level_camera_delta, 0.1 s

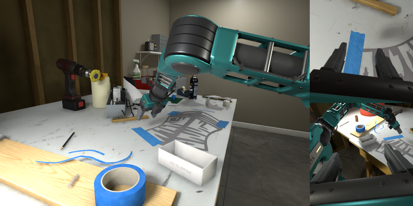R 559 -33 616, -88 30 -38, -41 -8 91, 94. L -33 230 718, -34 77 55, 85 0 52, 62. Camera 315, 0 24 97, 100 -2 0

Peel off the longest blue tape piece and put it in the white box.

R500503500 L500504500
